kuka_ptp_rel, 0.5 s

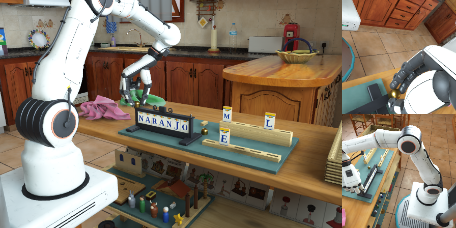R joints -3 26 86 -7 112 -168, 544 122 130, 0 0 -100, -63 78 0, 18, tips 21 44 177, 34 83 179, 9 84 178, -14 57 94, -30 55 84. Torso joints 395. Camera -351 -650 425, 79 54 -29, 56 -83 -1

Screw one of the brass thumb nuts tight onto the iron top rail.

PTP_REL {A1 3.66, A2 -8.98, A3 12.83, A4 18.44, A5 -21.81, A6 27.35}
GRIP(1.1)
SET_thumb({thumb_x 0.5, thumb_y 3.9, thumb_z -0.7})
SET_index({index_x -0.5, index_y -1.8, index_z -1.6})
SET_middle({middle_x -0.4, middle_y -2.1, middle_z -1.1})
SET_ring({ring_x 0.1, ring_y 0.5, ring_z -6.9})
SET_little({little_x 1.2, little_y 2.2, little_z -6.1})
